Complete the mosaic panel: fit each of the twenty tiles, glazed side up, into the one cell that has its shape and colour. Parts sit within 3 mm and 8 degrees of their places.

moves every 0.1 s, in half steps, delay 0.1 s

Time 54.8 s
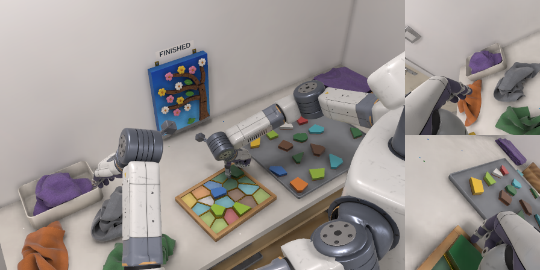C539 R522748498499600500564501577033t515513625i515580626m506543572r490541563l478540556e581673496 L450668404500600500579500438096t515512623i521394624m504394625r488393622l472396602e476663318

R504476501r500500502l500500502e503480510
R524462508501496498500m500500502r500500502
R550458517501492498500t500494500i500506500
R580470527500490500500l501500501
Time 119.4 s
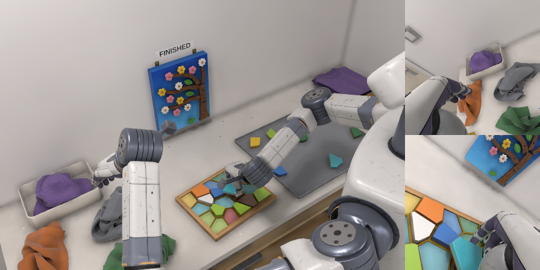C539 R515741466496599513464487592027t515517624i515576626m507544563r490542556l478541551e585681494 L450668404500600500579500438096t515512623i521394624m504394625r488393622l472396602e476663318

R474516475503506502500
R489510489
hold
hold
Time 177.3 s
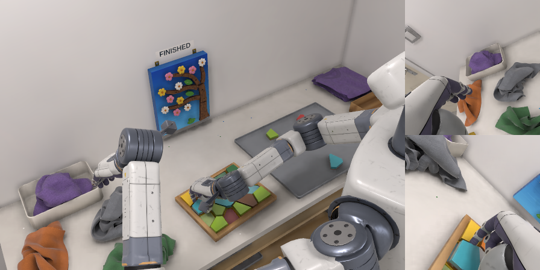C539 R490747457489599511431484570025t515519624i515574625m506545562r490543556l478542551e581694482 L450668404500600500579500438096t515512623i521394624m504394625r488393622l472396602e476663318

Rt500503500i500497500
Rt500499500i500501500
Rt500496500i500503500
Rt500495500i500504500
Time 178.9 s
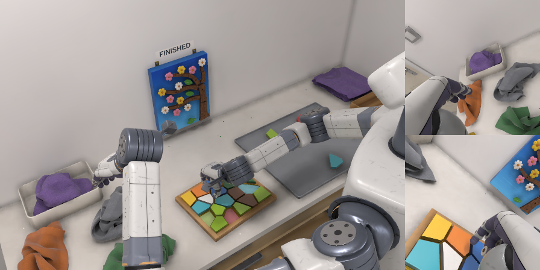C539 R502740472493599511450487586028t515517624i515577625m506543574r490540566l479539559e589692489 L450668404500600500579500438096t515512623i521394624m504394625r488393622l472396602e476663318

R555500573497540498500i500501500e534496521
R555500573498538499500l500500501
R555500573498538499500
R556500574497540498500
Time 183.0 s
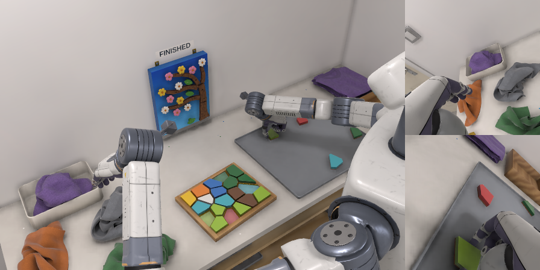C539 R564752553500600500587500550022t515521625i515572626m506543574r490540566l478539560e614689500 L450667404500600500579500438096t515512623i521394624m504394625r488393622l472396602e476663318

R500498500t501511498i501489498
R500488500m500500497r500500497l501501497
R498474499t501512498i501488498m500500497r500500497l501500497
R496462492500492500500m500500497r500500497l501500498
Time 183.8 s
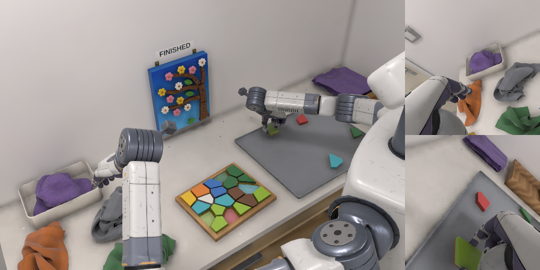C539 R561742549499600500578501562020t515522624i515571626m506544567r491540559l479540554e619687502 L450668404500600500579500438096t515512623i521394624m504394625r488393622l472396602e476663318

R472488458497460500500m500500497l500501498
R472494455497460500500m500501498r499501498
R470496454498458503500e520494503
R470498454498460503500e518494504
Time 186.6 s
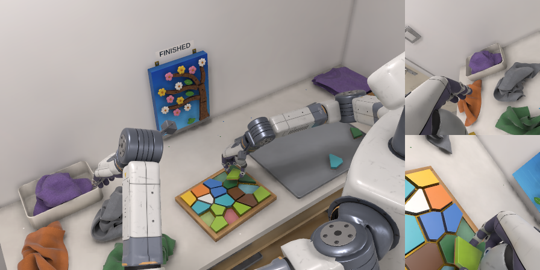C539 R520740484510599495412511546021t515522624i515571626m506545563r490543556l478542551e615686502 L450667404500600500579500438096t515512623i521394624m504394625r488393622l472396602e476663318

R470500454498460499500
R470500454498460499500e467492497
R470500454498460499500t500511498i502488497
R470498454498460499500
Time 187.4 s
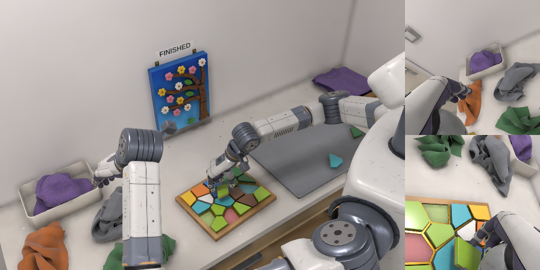C539 R508740465515599501401515492021t515522624i515570625m506545563r490543556l478542551e599684499 L450668404500600500579500438096t515512623i521394624m504394625r488393622l472396602e476663318

R470500454500460500500
R470502454498460499500
R470504454500460497500
R471506452501460498500
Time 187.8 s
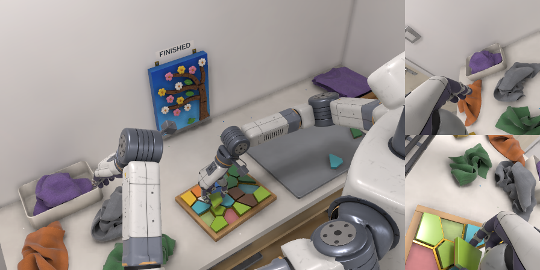C539 R502740456515599505408516465021t515522624i515570625m506545563r490543556l478542551e590684495 L450667404500600500579500438096t515512623i521394624m504394625r488393622l472396602e476663318

R472508455501462498500
R477512464500466500500
R484514475500474500500
R493510487500486500500
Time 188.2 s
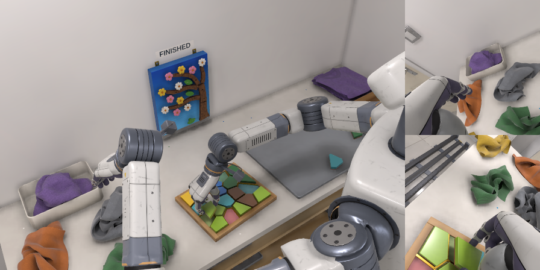C539 R496742448514599509420517443021t515522624i515570625m506545563r490543556l478542551e582684490 L450668404500600500579500438096t515512623i521394624m504394625r488393622l472396602e476663318

hold
hold
R502500501500500500500
hold
hold
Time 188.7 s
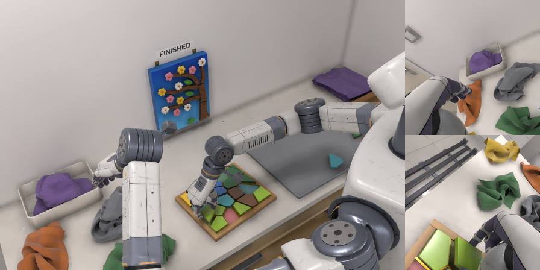C539 R496743447514599510422517440021t515522624i515570625m506545563r490543556l478542551e582684490 L450668404500600500579500438096t515512623i521394624m504394625r488393622l472396602e476663318

R500512500500502500500t502512498i501489498e499498502
R500522500500504500500
R499522502
R498516499500502500500
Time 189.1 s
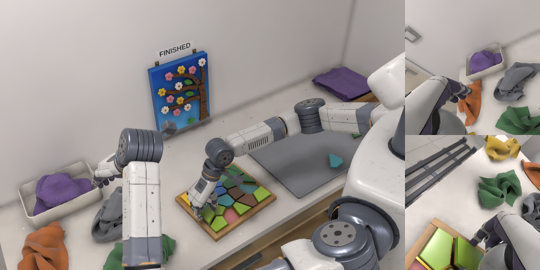C539 R496746447514599510421517441021t515522624i515571626m506545563r490543556l478542551e582685490 L450668404500600500579500438096t515512623i521394624m504394625r488393622l472396602e476663318

R498508499
Rt500509498i501491498
Rt500503500i500497500
Rt500499500i500501500
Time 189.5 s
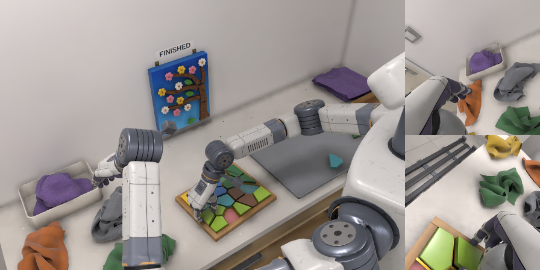C539 R496747447514599510421517441021t515522624i515571626m506545563r490543556l478542551e581685489 L450667404500600500579500438096t515512623i521394624m504394625r488393622l472396602e476663318

Rt500497500i500503500
Rt500495500i500505500
R498500499
hold
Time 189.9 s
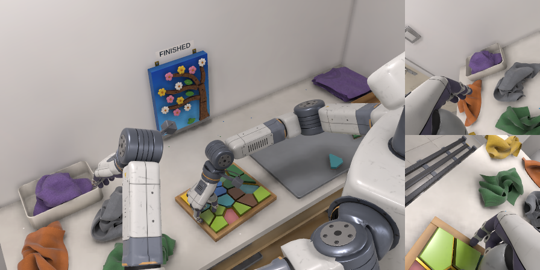C539 R496747447514599510421517441028t515517625i515575626m506545563r490543556l478542551e581685489 L450667404500600500579500438096t515512623i521394624m504394625r488393622l472396602e476663318

Ri500502500
R500498500
R500488500i500502500
R505476504m500499502r500499501l500499501
R526466515500492500500t500501500i501500500m500499505r500499502
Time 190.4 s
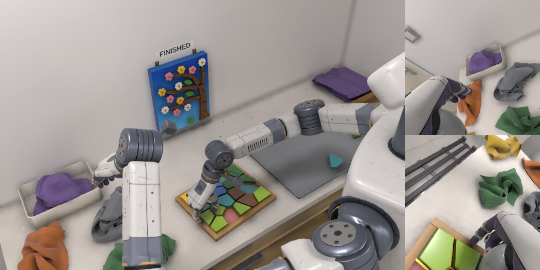C539 R495746447514599510421517441030t515516625i515577626m506545563r490543556l478542551e582684490 L450668404500600500579500438096t515512623i521394624m504394625r488393622l472396602e476663318

R553466529499482502500t500495500i500505500m500500506r500498506l501498505
R581476543498474503500t500489500i500511500m500500506r500499504l501499504
R597488551498468503500m500500506
R606498555496466502500m500499505r500498503l500500502
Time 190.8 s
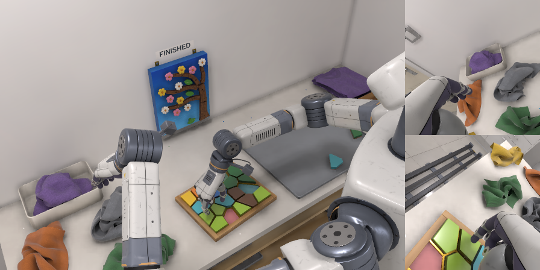C539 R507740453511599511429515431040t515510625i515585626m506545570r490541561l479540555e595682499 L450668404500600500579500438096t515512623i521394624m504394625r488393622l472396602e476663318

R606500555496466502500r500498504
R605500557497466500500l500500502e597478535
R605500554497466500500m500500501r500500502l500500502e592474529
R605500557496466499500r500501501
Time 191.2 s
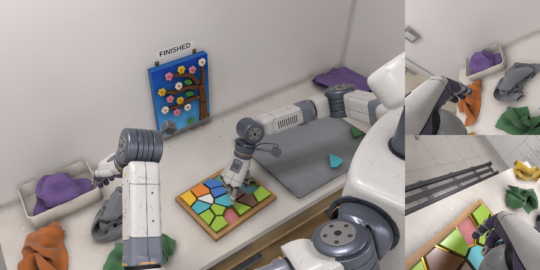C539 R529740465506599512447513416046t515505625i515588626m506544574r490539564l478539557e615678506 L450667404500600500579500438096t515512623i521394624m504394625r488393622l472396602e476663318

R605500557494466501500r500501501l500500502
R605500557494466501500r500501501
R606502555497466500500l501500501
R605500557497466500500
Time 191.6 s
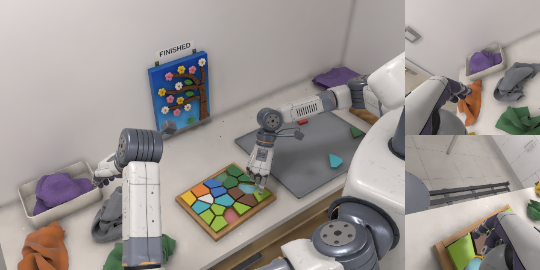C539 R550740476503600509469510406046t515505625i515588626m506544574r490540566l478539559e634673508 L450668404500600500579500438096t515512623i521394624m504394625r488393622l472396602e476663318

R604500556496466499500
R605500557496464499500
R605502557496464499500e562462495
R605502557496466499500
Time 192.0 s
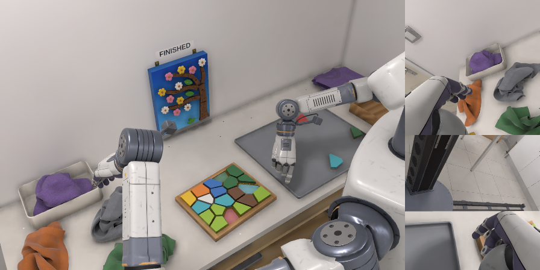C539 R571740487500600507492507401046t515505625i515588626m506544574r490540566l479540560e648667507 L450668404500600500579500438096t515512623i521394624m504394625r488393622l472396602e476663318

R604500559496466499500
R604500556496466499500
R604500556497466498500
R602502554497466498500
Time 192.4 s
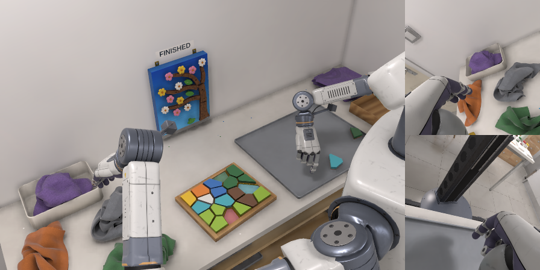C539 R593740498499600504516504401046t515505625i515588626m506544574r490540566l479540560e659660505 L450668404500600500579500438096t515512623i521394624m504394625r488393622l472396602e476663318

R602504557497466498500
R595512551497466498500
R581518543497466498500
R552524528497470498500
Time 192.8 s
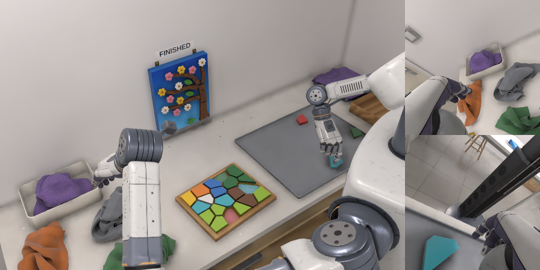C539 R612741509499600501539502408046t515505625i515588626m506544574r490540566l479540560e666656503 L450667404500600500579500438096t515512623i521394624m504394625r488393622l472396602e476663318

R526524515498476499500
R508516506498486499500
hold
R500500500501498498500
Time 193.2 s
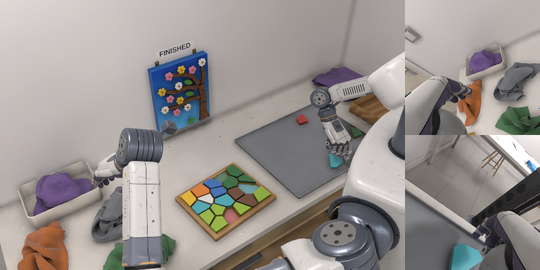C539 R618745512500600499551500414046t515505625i515588626m506544574r490540566l479540560e665657503 L450668404500600500579500438096t515512623i521394624m504394625r488393622l472396602e476663318

R500500500
hold
hold
R500518500
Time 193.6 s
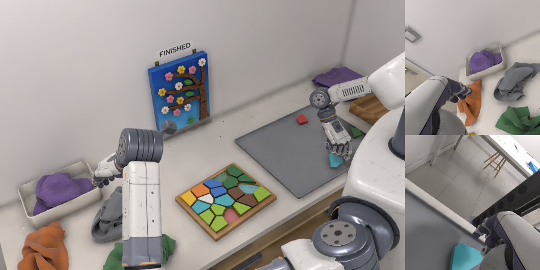C539 R618745512500600500552500415046t515505625i515588626m506544574r490540566l479540560e665658503 L450667404500600500579500438096t515512623i521394624m504394625r488393622l472396602e476663318

R500532500500502500500
R500536500
R500526500
R500514500
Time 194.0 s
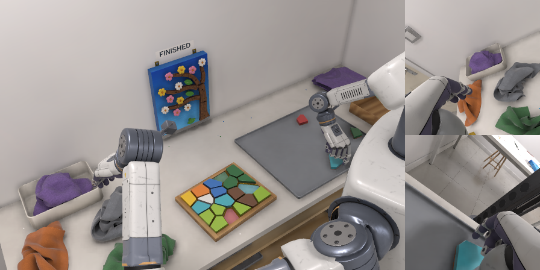C539 R618751512500600500551500414046t515505625i515588626m506544574r490540566l479540560e663660503 L450668404500600500579500438096t515512623i521394624m504394625r488393622l472396602e476663318

hold
hold
Rt500504500i500496500
hold
hold
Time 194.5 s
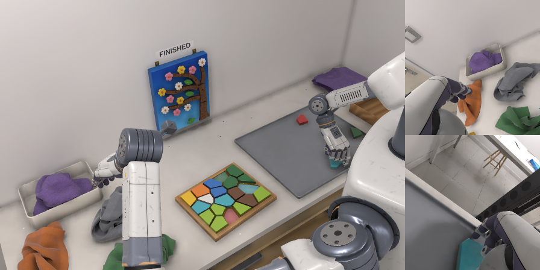C539 R618752512500600500551500414043t515507625i515586626m506544574r490540566l479540560e663661503 L450668404500600500579500438096t515512623i521394624m504394625r488393622l472396602e476663318

Rt500503500i500496500
Rt500503500i500496500
Rt500503500i500496500
Rt500499500i500500499
Rt500504500i500496500m500500499r500500499l500500499
Rt500509499i501491499m500500497r500500497l500500497
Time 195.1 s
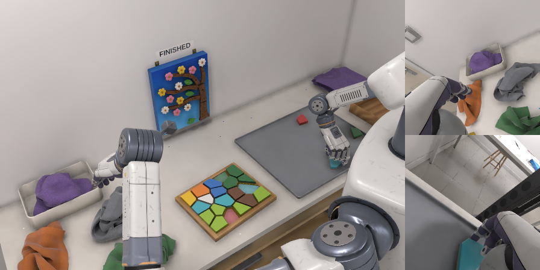C539 R618752512500600500551500414039t515510625i515582625m506544574r490540566l479539560e663661503 L450668404500600500579500438096t515512623i521394624m504394625r488393622l472396602e476663318

Rt501511499i501489499
R500498500m500500497r500500497
R500488500t501513499i501488499m500500497r500500497l501500498
R496474499499502502500t500513499m500500497l501501498
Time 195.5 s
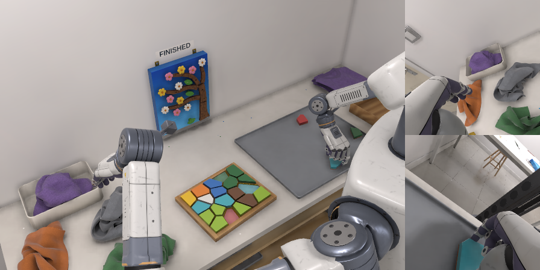C539 R618751512500600500551500414036t516511624i515581625m506544571r490540563l479540557e663660503 L450668404500600500579500438096t515512623i521394624m504394625r488393622l472396602e476663318

R482456494499510502500m500500497r500500497l501501498
R467446487498518499500m500500497r500500497l500500498
R448454479498528499500
R434470474497536498500m500500497r499501497l500500498
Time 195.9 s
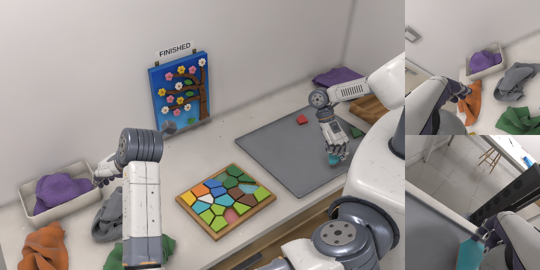C539 R613742510500600499544499410036t515511624i515581625m506544567r491540559l479540554e664658503 L450667404500600500579500438096t515512623i521394624m504394625r488393622l472396602e476663318

R425484469496542499500e477508510
R425494469497542500500m500500497l500501498e474508510
R425498469497542500500
R425500469497540500500
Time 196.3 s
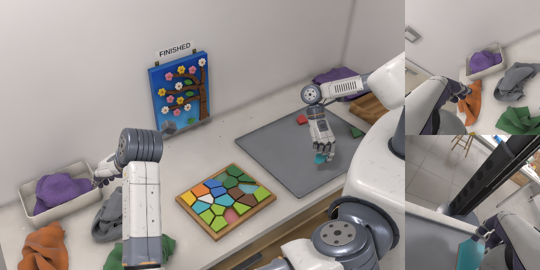C539 R599740504501600497517497401036t515511624i515581625m506544564r490541557l479541552e659660505 L450667404500600500579500438096t515512623i521394624m504394625r488393622l472396602e476663318

R425500469497540500500m500501499r500502499l500501499
R425500469496542502500
R425500469496542502500
R425500469496540502500
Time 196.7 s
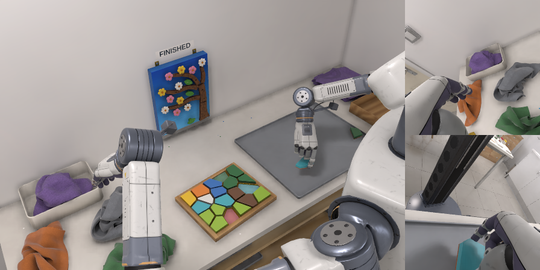C539 R583740498499600495488495401036t515511624i515581625m506545563r490543556l478542551e654664506 L450668404500600500579500438096t515512623i521394624m504394625r488393622l472396602e476663318

R425500469497540500500
R425500469497540500500
R426500468498540503500
R426500468498542503500
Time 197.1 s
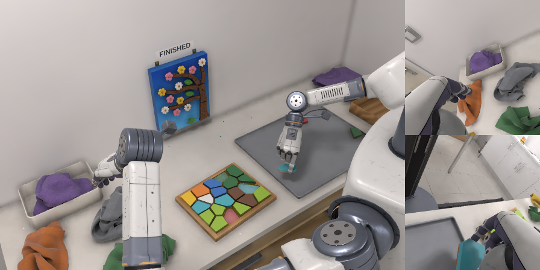C539 R568740492498600493461493408036t515511624i515581625m506545562r490543556l478542551e650667507 L450668404500600500579500438096t515512623i521394624m504394625r488393622l472396602e476663318

R425498469498542503500e479508504
R427498471498542503500e476508504
R425500469498540503500e472512503
R428502469499540502500e469512504
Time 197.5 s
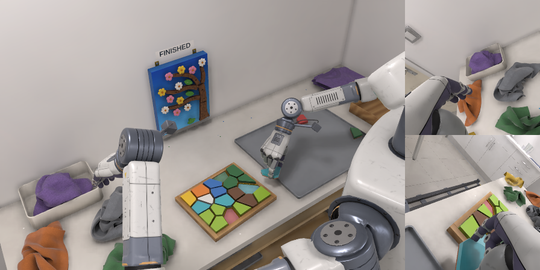C539 R553740485494600493436491424036t515511624i515581625m506545562r490543556l478542551e645670507 L450668404500600500579500438096t515512623i521394624m504394625r488393622l472396602e476663318

R426506468500540503500
R429510470499540504500
R447512477499536504500
R468514485498528503500
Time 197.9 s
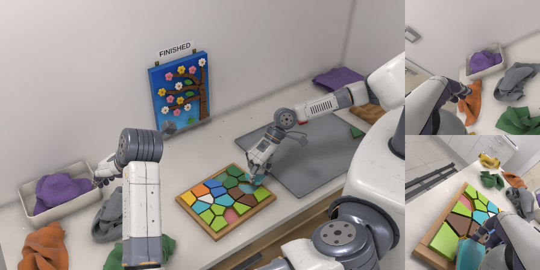C539 R538741479491599494418489444036t515511624i515581625m506545562r490543556l478542551e638673508 L450668404500600500579500438096t515512623i521394624m504394625r488393622l472396602e476663318

R488510493499516502500
hold
hold
hold
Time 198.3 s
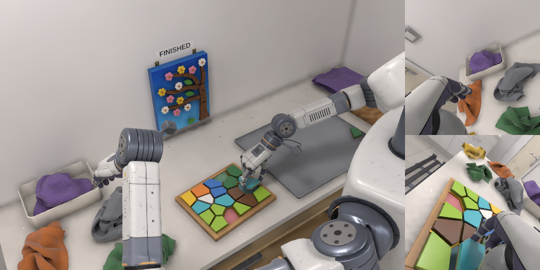C539 R535743478489599494413488453036t515511624i515581625m506545562r490543556l478542551e637674508 L450667404500600500579500438096t515512623i521394624m504394625r488393622l472396602e476663318

hold
hold
hold
R502500501
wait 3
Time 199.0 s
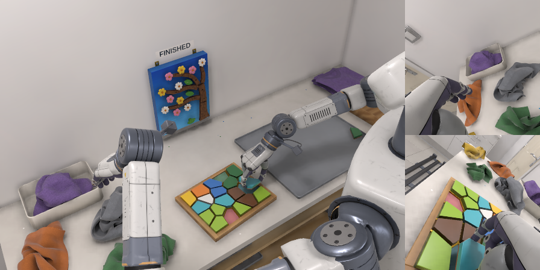C539 R536743478489599494413488453036t515511624i515581625m506545562r490543556l478542551e637674508 L450668404500600500579500438096t515512623i521394624m504394625r488393622l472396602e476663318

Re502508497
Re510528487
Re513544480
Re514550475
Re512554471
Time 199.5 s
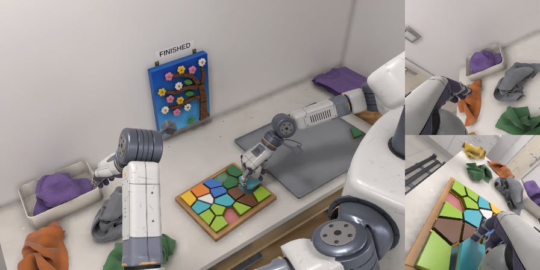C539 R536743478489599494413488453036t515511624i515581625m506545562r490543556l478542551e640681504 L450668404500600500579500438096t515512623i521394624m504394625r488393622l472396602e476663318

Re510556467
Re510556465
Re507558462
Rt502512499e503560457
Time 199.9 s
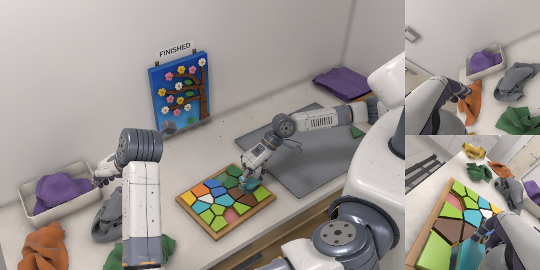C539 R536743478489599494413488453036t515511624i515581625m506545562r490543556l478542551e642692497 L450667404500600500579500438096t515512623i521394624m504394625r488393622l472396602e476663318

Re499562453
Re493562447
Re489564443
Re485562438
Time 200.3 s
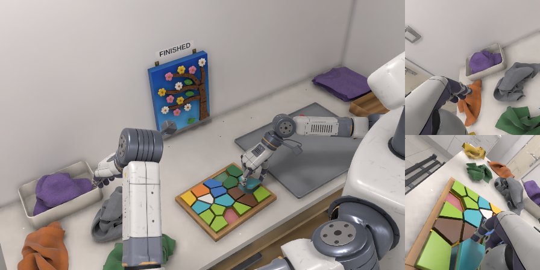C539 R536743478489599494413487453036t517511624i515581625m506545562r490543556l478542551e641705487 L450667404500600500579500438096t515512623i521394624m504394625r488393622l472396602e476663318

Re478562434
Rt499512499e471558429
Re465556427
Re460550425
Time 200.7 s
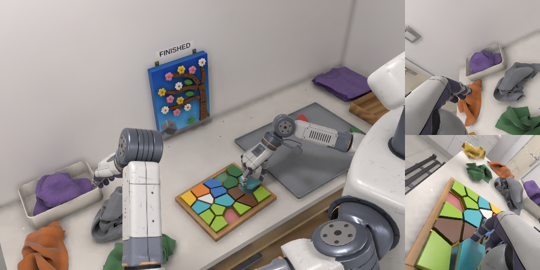C539 R536743478489599494413487453036t516511624i515581625m506545562r490543556l478542551e636717473 L450667404500600500579500438096t515512623i521394624m504394625r488393622l472396602e476663318

Re454546423
Re463528443
hold
hold
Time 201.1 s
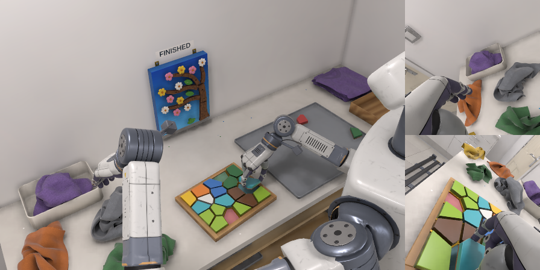C539 R536743478489599494413487453036t516512624i515581625m506545562r490543556l478542551e629723461 L450667404500600500579500438096t515512623i521394624m504394625r488393622l472396602e476663318

hold
R498512499500496500500
R497522498500494500500
R498522499
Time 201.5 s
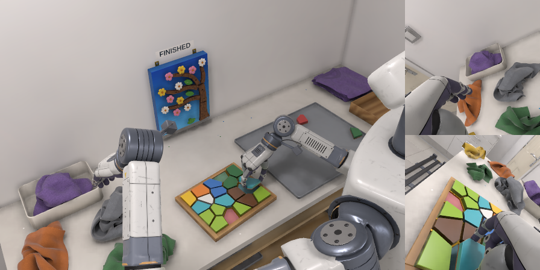C539 R535745478489599494414488451036t516512624i515581625m506545562r490543556l478542551e629723461 L450668404500600500579500438096t515512623i521394624m504394625r488393622l472396602e476663318

R499514502
R502508501
Rt500509499i500491499
Rt500503500i500497500
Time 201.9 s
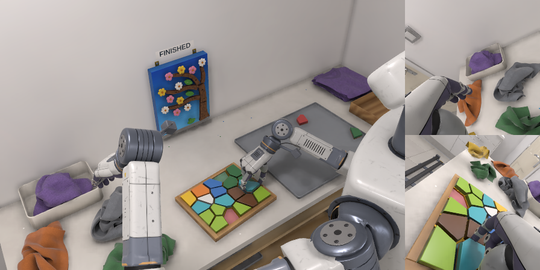C539 R535747478489599494414488450036t516512624i515581625m506545562r490543556l478542551e630723461 L450668404500600500579500438096t515512623i521394624m504394625r488393622l472396602e476663318

Rt500499500i500501500
Rt500497500i500503500
Rt500495500i500505500
Rt500496500
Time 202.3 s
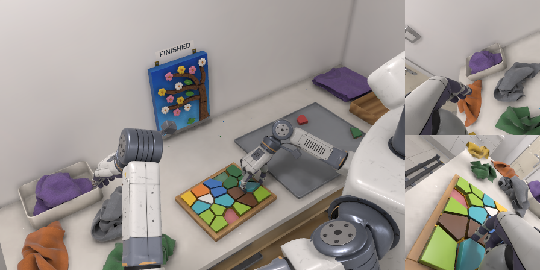C539 R535747478489599494414488450040t516509624i515583625m506545562r490543556l478542551e630723461 L450668404500600500579500438096t515512623i521394624m504394625r488393622l472396602e476663318

Rt500498500m500499504r500500503l500499503
Rm500499506r500499504
R500498500m500500506r500498507l501498506
R500488500m500500506l500499503
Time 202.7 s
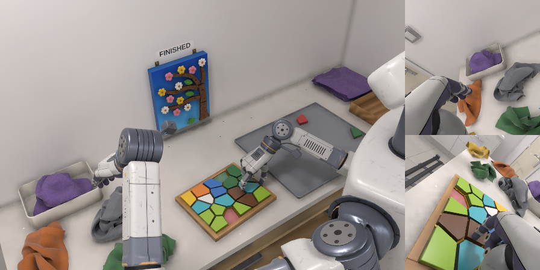C539 R535747478489599494414488450044t516506624i515586625m506544567r490542559l478541553e630723461 L450668404500600500579500438096t515512623i521394624m504394625r488393622l472396602e476663318

R505476504m500500506r500501503l500500503
R523468516501502498500r500500502l500500502
R548466530501508498500t499506500i500494500r500499503l501499503
R575476546501510498500t499501500i500498500e553492506
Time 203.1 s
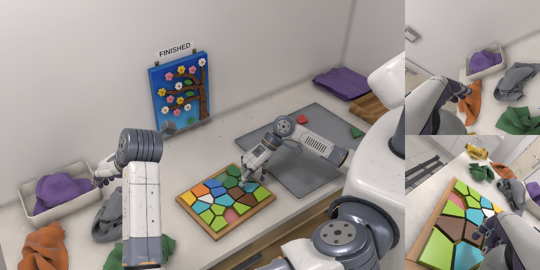C539 R538742480490599495413488451044t516506624i515586625m506544574r490541564l478540558e633722463 L450668404500600500579500438096t515512623i521394624m504394625r488393622l472396602e476663318

R590488557501510498500t500506500i501494500m500500499r500499500l501500500e565490505
R597496561501510496500i500495500m500500501r500500501l500500501e570486504
R599498562501510496500e572480503
R596500562501510498500t500503500i500496500r500500501e568480500
